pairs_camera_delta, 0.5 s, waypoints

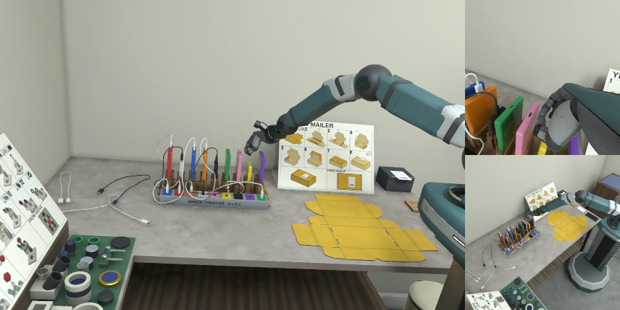R 50 -6 1496, -59 75 30, -5 -41 91, 0, tips 18 40 107, 20 51 108, 6 43 73. Base. Camera 707, 10 -93 -37

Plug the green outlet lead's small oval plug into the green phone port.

position x=+8 y=+25 z=-23 rotation rx=+4.0 ry=-4.0 rz=-7.9 grip=+4 thumb thumb_x=-1 thumb_y=-11 thumb_z=+0 index index_x=-1 index_y=+12 index_z=+0 middle middle_x=+0 middle_y=+0 middle_z=+1 | base forward=+0 left=+0 turn_left=+0.0
